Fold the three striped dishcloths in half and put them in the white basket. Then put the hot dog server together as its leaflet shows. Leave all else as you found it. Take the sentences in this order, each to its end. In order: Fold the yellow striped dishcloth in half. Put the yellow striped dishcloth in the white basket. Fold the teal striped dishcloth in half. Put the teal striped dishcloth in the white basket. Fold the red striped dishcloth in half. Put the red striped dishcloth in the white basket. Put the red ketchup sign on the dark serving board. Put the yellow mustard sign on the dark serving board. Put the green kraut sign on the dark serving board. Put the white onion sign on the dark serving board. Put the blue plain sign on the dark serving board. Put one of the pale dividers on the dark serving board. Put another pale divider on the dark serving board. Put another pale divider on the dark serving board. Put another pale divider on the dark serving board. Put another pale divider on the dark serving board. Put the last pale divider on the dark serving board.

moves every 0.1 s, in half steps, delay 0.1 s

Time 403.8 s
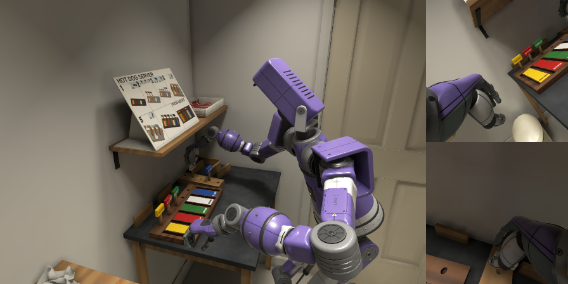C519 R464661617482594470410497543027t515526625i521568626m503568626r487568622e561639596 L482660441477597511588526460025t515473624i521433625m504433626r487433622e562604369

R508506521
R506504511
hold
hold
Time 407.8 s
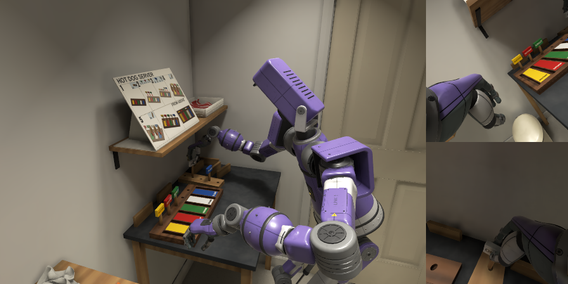C519 R465661620483594471410497544009t516535624i521559625m504559625r487556622e561638596 L482660441477597511588526460025t515473624i521433625m504433626r487433622e562604369

R489498466
R489500466500498500500
R492502466498496501500t499516494i499490497m500497499
R492500466498496501500
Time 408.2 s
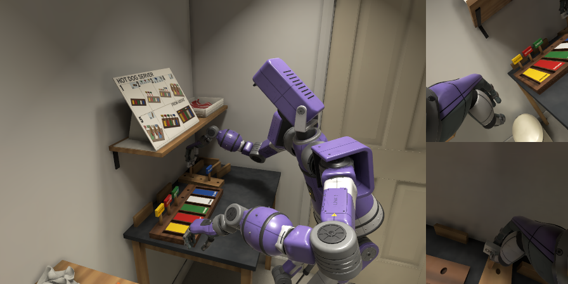C519 R463660612483594471410497543009t516535624i521559625m504559625r487556622e561640595 L482660441477597511588526460025t515473624i521433625m504433626r487433622e562604369

R492500466500496500500
R492500466499494498500
R494500465499494498500
R494498465500494500500
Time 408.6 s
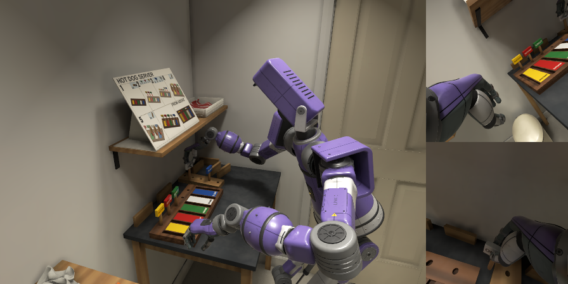C519 R461660605484594470408497539009t515535624i521560626m504559625r487556622e560641593 L482660441477597511588526460025t515473624i521433625m504433626r487433622e562604369

R494500465500494500500
R492500466500494500500
R493500468
R494500465498496501500
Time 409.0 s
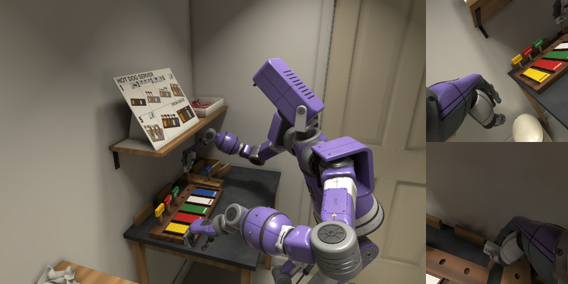C519 R460660597485594469407497535009t515535624i521560626m504559625r487556622e558642592 L482660441477597511588526460025t515473624i521433625m504433626r487433622e562604369

R494500465498496501500
R493500468500496500500
R493502468499496498500
R494500465500496500500
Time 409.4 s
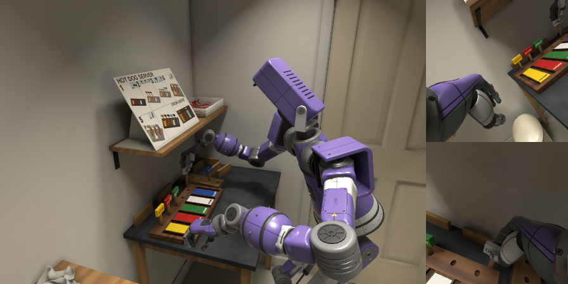C519 R459660590486594469406497533009t515535624i521560626m504559625r487556622e557644590 L482660441477597511588526460025t515473624i521433625m504433626r487433622e562604369

R494500465500496500500t498516494i499489496m501497499r501496498
R494502465500496500500e489510486
R495502466500496500500
R494502465500496500500
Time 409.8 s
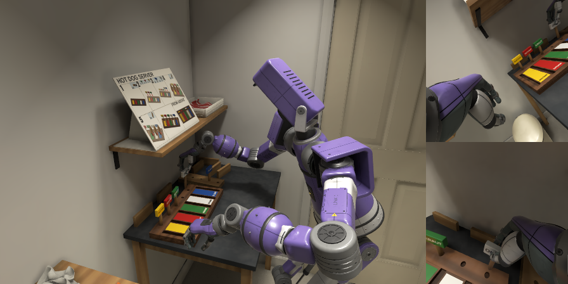C519 R457660582487594468405497530009t515535624i520559625m504559625r488556622e555646587 L482660441477597511588526460025t515473624i521433625m504433626r487433622e562604369

R493502468500496500500t498516495r500498499
R495502466500496500500
R494502465500496500500
R495502466500496500500
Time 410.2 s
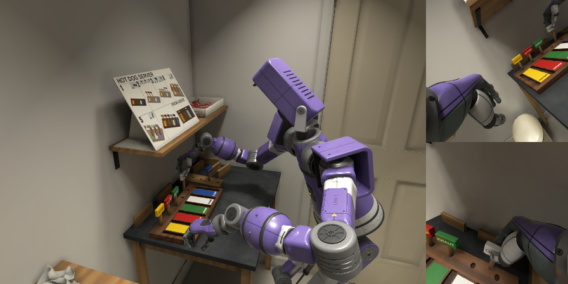C519 R456661575488594468404497527009t514535624i520559625m504559625r487557622e554647585 L482660441477597511588526460025t515473624i521433625m504433626r487433622e562604369

R494502465500496500500
R495502466500496500500
R495502469
R497502475500498500500
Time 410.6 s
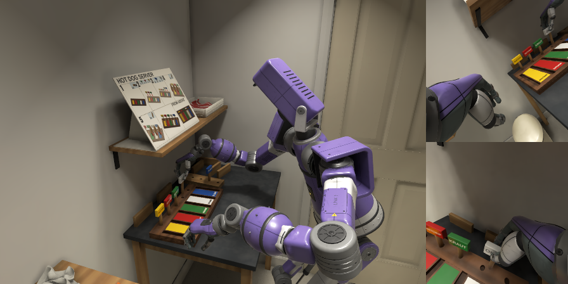C519 R455661567489594468403497524009t514535625i520559625m504559625r487557622e552648583 L482660441477597511588526460025t515473624i521433625m504433626r487433622e562604369

R499502481
R499502488
R498500494
hold
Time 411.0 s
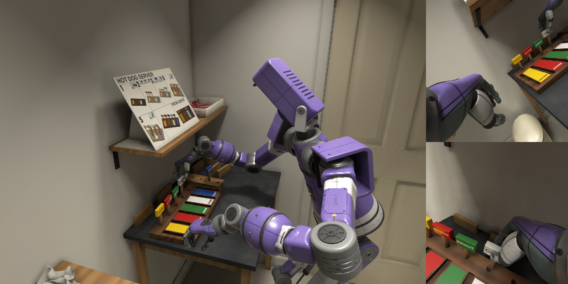C519 R454662564489594468403497524009t514535625i520559625m504559625r487557622e551649582 L482660441477597511588526460025t515473624i521433625m504433626r487433622e562604369

hold
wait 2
R501502502499500498500
R503504500
R502504499500502497500
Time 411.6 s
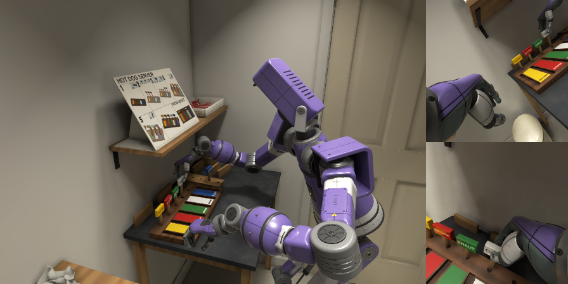C519 R454662564490594467403498524009t514535625i520559625m504559625r487557622e551649582 L482660441477597511588526460025t515473624i521433625m504433626r487433622e562604369

R502504499i500490497m500498500
R500506500
R500508500
R500506500
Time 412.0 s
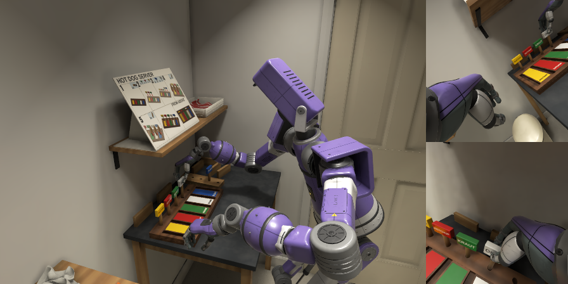C519 R455663564491594468403499525010t514535625i520559626m504559626r487557622e551649581 L482660441477597511588526460025t515473624i521433625m504433626r487433622e562604369

R500506500
R500506500
R500508500
R500508500
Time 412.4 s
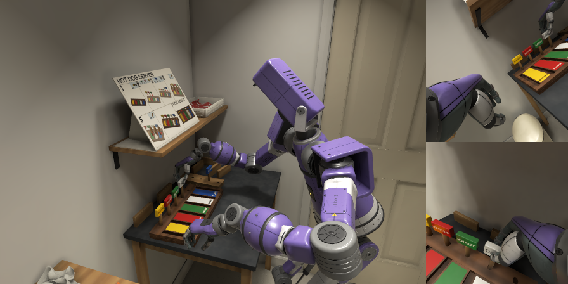C519 R455664564491594468403499525010t514535625i521559626m504559626r487557622e551649581 L482660441477597511588526460025t515473624i521433625m504433626r487433622e562604369

R500508500t500516494
R500506500
R500506500
R500508500
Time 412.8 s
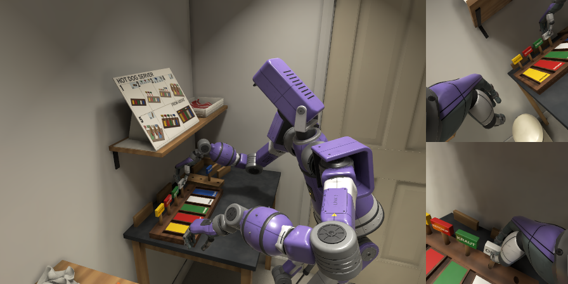C519 R455666564491594468403499525009t515535624i521560626m504559626r487557622e552650581 L482660441477597511588526460025t515473624i521433625m504433626r487433622e562604369

R500508500
R502506499
R502504499
R500504500
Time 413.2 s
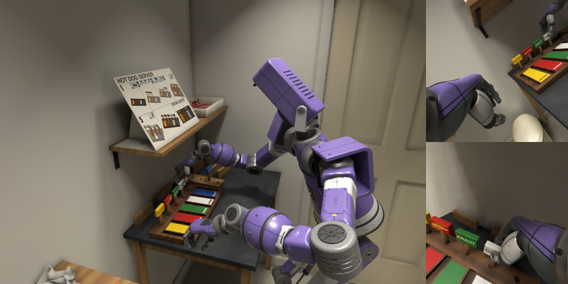C519 R455667564491594468403499525009t515535624i521560626m504559626r487557622e552650581 L482660441477597511588526460025t515473624i521433625m504433626r487433622e562604369

hold
R500506500
hold
R500500500
hold
Rt500515495m500497498
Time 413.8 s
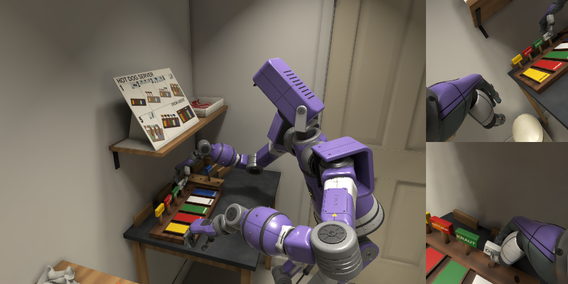C519 R455667564491594468403499525009t515535624i521560626m504559626r487557622e552650581 L482660441477597511588526460025t515473624i521433625m504433626r487433622e562604369

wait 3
Rt499514495m500497499
Rt500506499i500496499m500499500r500499499
Rt500499500i500501500m500501500r500501500
hold
Rt500499500i500502500m500502500r500502500
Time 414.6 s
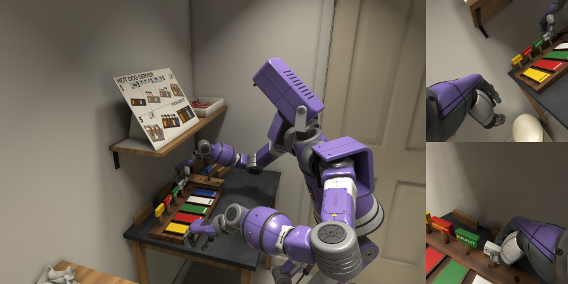C519 R455667564491594468403499525013t515533625i521561626m504560625r487558622e552650581 L482660441477597511588526460025t515473624i521433625m504433626r487433622e562604369

Rt500498500i500502500m500503500r500503500
Rt500496500i500504500m500504500r500504500
Rt500493500i500507500m500506500r500509500
Ri500505500m500505500
hold
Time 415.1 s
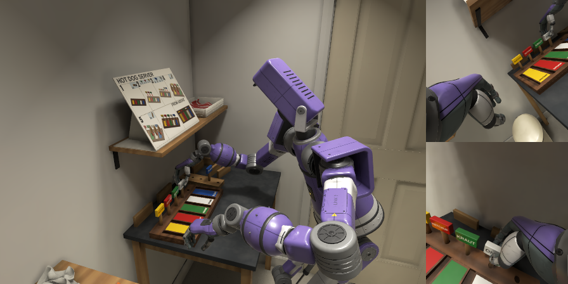C519 R455667564491594468403499525024t515528625i521567626m504566626r487565622e552650581 L482660441477597511588526460025t515473624i521433625m504433626r487433622e562604369

hold
hold
hold
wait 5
R500488500
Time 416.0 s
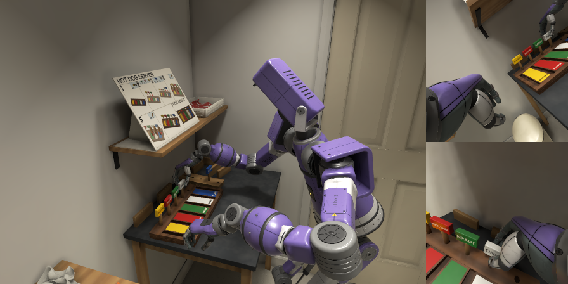C519 R455667564491594468403499525027t515526625i521568626m504568626r487568622e552650581 L482660441477597511588526460025t515473624i521433625m504433626r487433622e562604369

R500476500
R503466508
R508466517499502498500
R517474532500504500500
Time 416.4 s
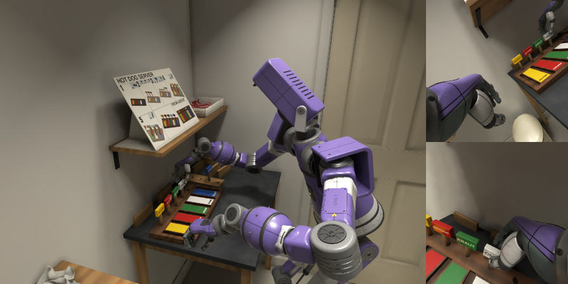C519 R455663564491594468403499525027t515526625i521568626m504568626r487568622e551649582 L482660441477597511588526460025t515473624i521433625m504433626r487433622e562604369

R526488548500506500500
R533498558500506500500
R536498563500508500500
R538500559500508500500
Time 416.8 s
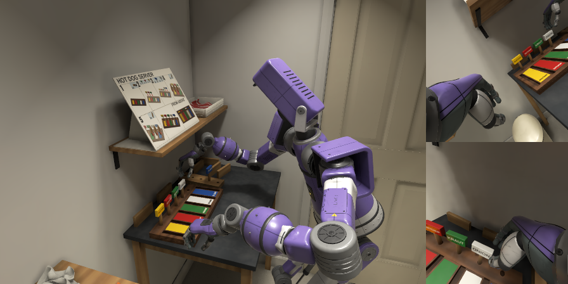C519 R461659575489594468404499529027t515526625i521568626m504568626r487568622e558647588 L482660441477597511588526460025t515473624i521433625m504433626r487433622e562604369

R541500552500508500500
R545500547500508500500
R549500543500508500500
R554502542500508500500
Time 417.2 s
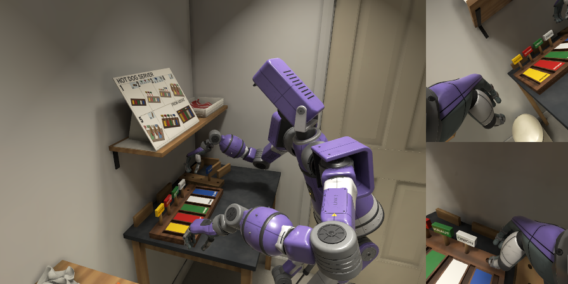C519 R470659586487594468406499535027t515526625i521568626m504568626r487568622e569647591 L482660441477597511588526460025t515473624i521433625m504433626r487433622e562604369

R554502540500508500500
R553502541502508499500
R549504543500508497500
R543506548
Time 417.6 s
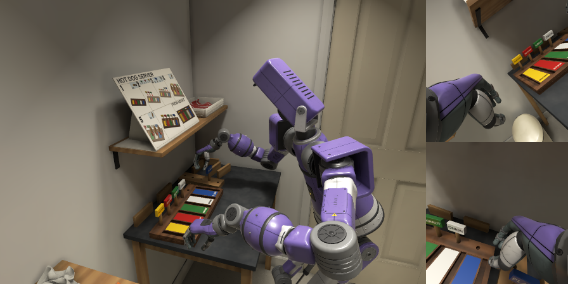C519 R482659595485594470409498541027t515526625i521568626m504568626r487568622e579648592 L482660441477597511588526460025t515473624i521433625m504433626r487433622e562604369

R535506551500502500500
R527508547500502500500
R524508539
R517506530
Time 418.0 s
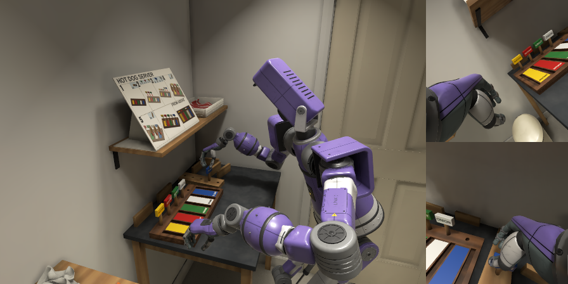C519 R489661606484594469410499543027t515526625i521568626m504568626r487568622e584648592 L482660441477597511588526460025t515473624i521433625m504433626r487433622e562604369

R511506519
R504504509
hold
R500500500
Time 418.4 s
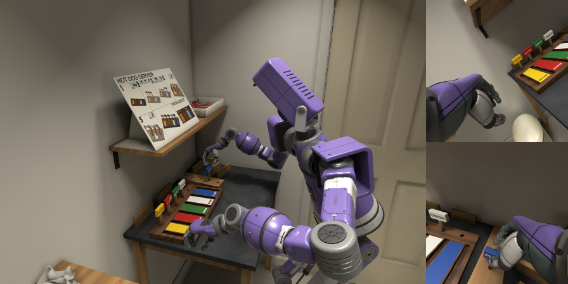C519 R491662609484594469410499543027t515526625i521568626m504568626r487568622e585648592 L482660441477597511588526460025t515473624i521433625m504433626r487433622e562604369

hold
hold
R500504500
R500510500
R500516500
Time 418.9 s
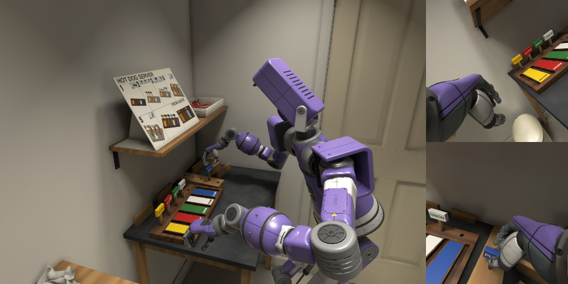C519 R491663609485594470410499543027t515526625i521568626m504568626r487568622e585648592 L482660441477597511588526460025t515473624i521433625m504433626r487433622e562604369

R498518501
R498520501501502502500
R500518500
R500516500
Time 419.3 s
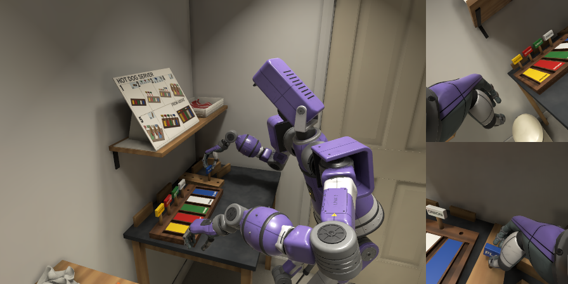C519 R491667609484594470410498543027t515526625i521568626m504568626r487568622e586650590 L482660441477597511588526460025t515473624i521433625m504433626r487433622e562604369

R500510500
R500506500
hold
hold
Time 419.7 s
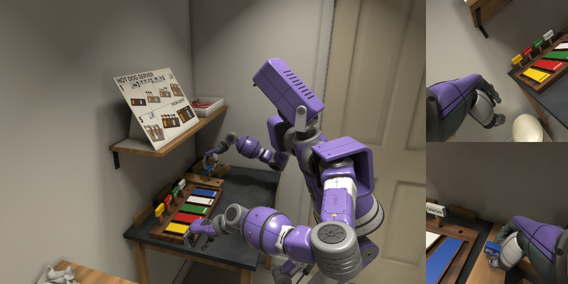C519 R491668609484594470410498543027t515526625i521568626m504568626r487568622e586650590 L482660441477597511588526460025t515473624i521433625m504433626r487433622e562604369

hold
Rt500507500i500493500m500495500r500495500
hold
Rt500507500i500492500m500494500r500495500
Rt500505500i500492500m500494500r500495500
Rt500505500i500492500m500494500r500495500
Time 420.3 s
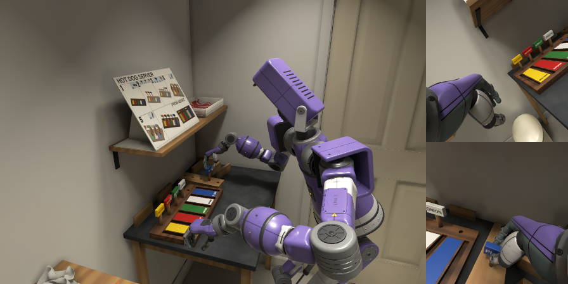C519 R491668609484594470410498543013t515533625i521560626m504562626r487563622e586650590 L482660441477597511588526460025t515473624i521433625m504433626r487433622e562604369

Rt500500499i500497499m500494500r500495500
Rt501507498i500495498m500499499r500492500
Rt501514495i500493497m500499498r500492500
Rt502520493i500490496m500499498r500498499
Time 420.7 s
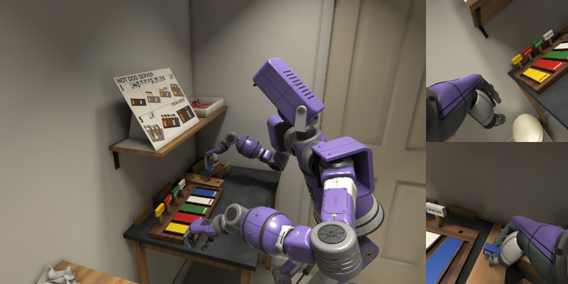C519 R491668609484594470410498543011t515532625i521557626m504558626r487556622e586650590 L482660441477597511588526460025t515473624i521433625m504433626r487433622e562604369

Rt501520493i499489496m500497498r501497499
Rt500518494
Rr501497499
Rr500496498
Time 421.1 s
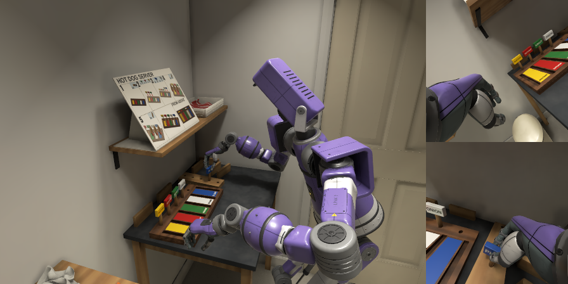C519 R491668609484594470410498543009t516533624i521558626m504558624r487556622e586650590 L482660441477597511588526460025t515473624i521433625m504433626r487433622e562604369

hold
hold
R500494500
R500486500
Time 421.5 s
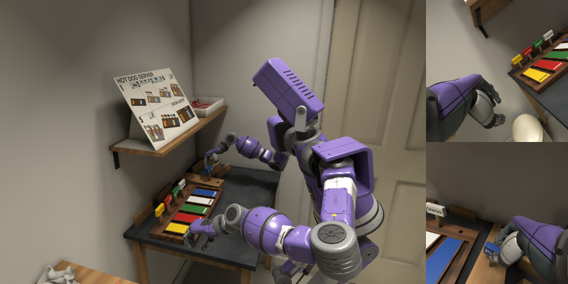C519 R491668609484594470410498543009t516533625i521558626m504557624r487555622e586650590 L482660441477597511588526460025t515473624i521433625m504433626r487433622e562604369

R500478500
R500474500
R497470500
R495472496
